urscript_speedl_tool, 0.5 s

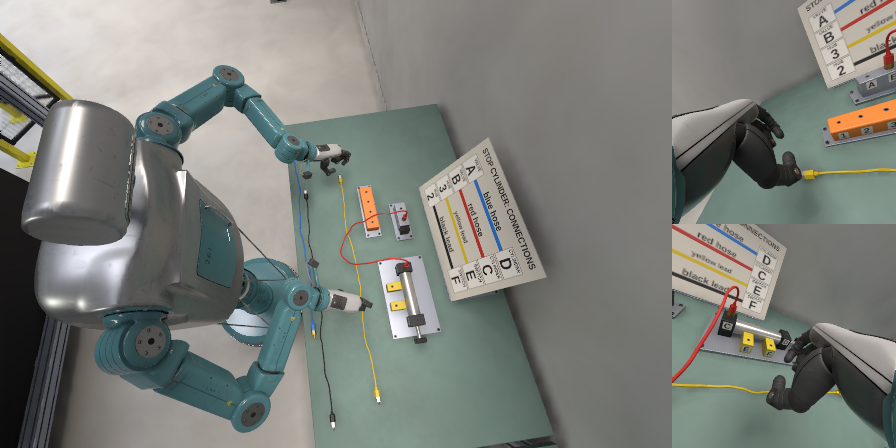R 23 913 126, 29 95 14, 91 -22 -35, 14, tips 17 26 106, 17 68 107, 6 43 74. L -26 905 580, 28 96 -6, -82 21 -53, 14, tips 17 -26 106, 18 -68 107, 6 -43 74. Base. Camera 1006, -4 93 38, 100 4 0

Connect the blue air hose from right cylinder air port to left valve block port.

speedl(in_tool([-0.095, -0.075, 0.003, 0.09, -0.55, -0.41]), a=5) # right
rq_move(218) # right
set_thumb([0.000, 0.000, 0.000]) # right
set_index([0.000, 0.000, 0.000]) # right
set_middle([0.000, 0.000, 0.000]) # right
speedl(in_tool([-0.178, 0.062, 0.004, -0.08, -0.54, 0.33]), a=5) # left
rq_move(216) # left
set_thumb([0.000, 0.000, 0.000]) # left
set_index([0.000, 0.000, 0.000]) # left
set_middle([0.000, 0.000, 0.000]) # left
set_base([0.000, 0.000, 0.000])
